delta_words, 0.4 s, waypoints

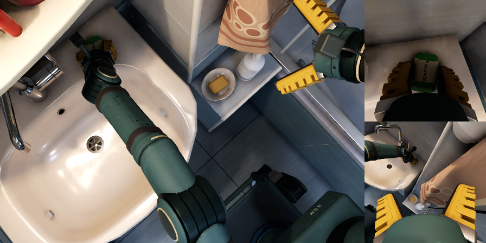R 162 529 170, -67 64 37, 11 -41 90, 87. L -219 910 266, -25 75 61, 92 0 38, 47. Camera 1171, 0 100 9, 100 0 0

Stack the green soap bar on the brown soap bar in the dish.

L right 39 up 43 near 26 tipaway 0 close 10
